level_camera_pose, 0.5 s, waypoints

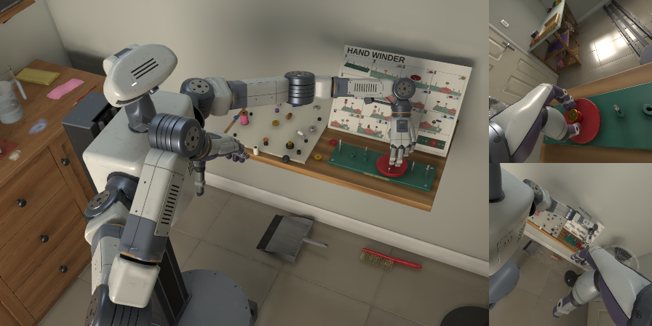R -127 729 722, -1 100 0, 53 0 85, 96, tips 15 -12 123, 21 106 124, 4 106 125, -13 107 122, -28 104 102. L 386 1127 1134, 0 100 0, 10 0 100, 32, tips 15 -23 125, 24 -70 125, 7 -70 125, -10 -39 62, -22 -40 56. Base. Camera 1186, -6 70 71, 100 9 0
R468682430499600500553500585096t500500500i500500500m500500500r500500500l500500500 L596782534500600500510500600032t500500500i500500500m500500500r500500500l500500500 B500500500

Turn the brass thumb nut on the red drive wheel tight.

R468682431 L596781534500600500435500576031t500499500r500500503l501500503
